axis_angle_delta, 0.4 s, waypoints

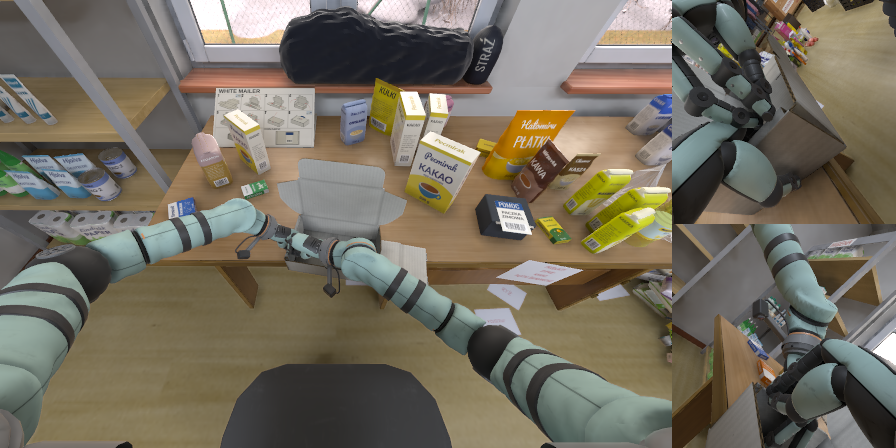R 443 117 841, 26 51 -82, 39 72 58, 0, tips 12 34 103, 19 40 105, 4 40 104. L 483 117 776, 11 -6 -99, -3 100 -6, 3, tips 10 -28 103, 18 -42 105, 1 -46 105. Base. Head 0 48. Camera 113 0 1397, 60 0 -80, 0 -100 0

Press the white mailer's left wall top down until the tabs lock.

right position: 0.1 0.0 -1.3; rotation: -0.80 0.60 -0.01 0.3; thumb: 0.0 0.2 -0.1; index: 0.1 0.0 0.0; middle: 0.0 -0.3 0.0
left position: 0.0 0.1 -1.0; rotation: 0.82 0.19 0.54 0.5; gripper: 0.0; thumb: 0.7 -3.3 -1.8; index: -0.2 2.4 -1.5; middle: 0.3 1.3 -0.7
base: 0.0 0.0 0.0
